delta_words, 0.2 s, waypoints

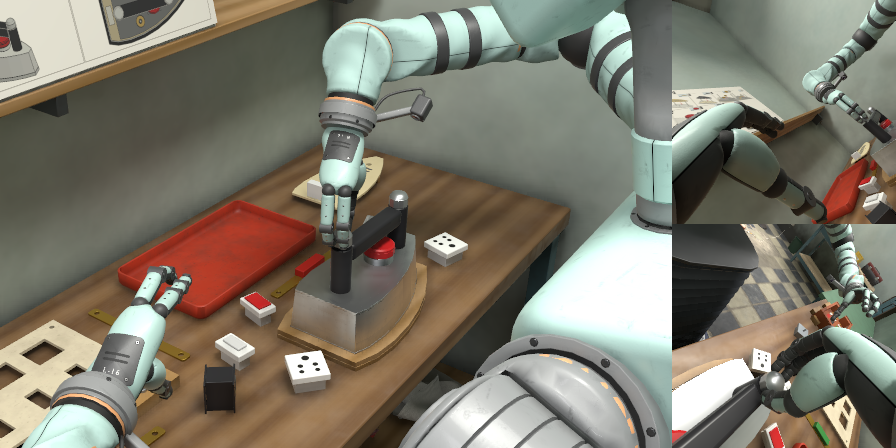R 19 508 893, 0 100 0, -29 0 -96, 19, tips 13 23 104, 20 55 105, 6 54 105. L -135 484 658, 17 53 83, -10 85 -52, 81, tips 13 10 103, 18 -89 104, 3 -90 105. Base. Camera 650, 1 49 87, 100 -3 0

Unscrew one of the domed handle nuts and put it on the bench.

R right 0 ccw 18 close 1t499500500i500500501m500499500 L right 0i500500500
